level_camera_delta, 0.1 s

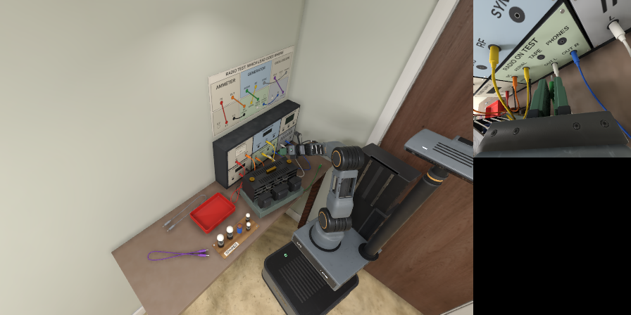R 286 918 1039, -73 52 45, 68 50 53, 11. Base. Camera 1039, 1 68 73, 100 -1 0

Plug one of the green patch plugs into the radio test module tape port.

R469504509502491507490
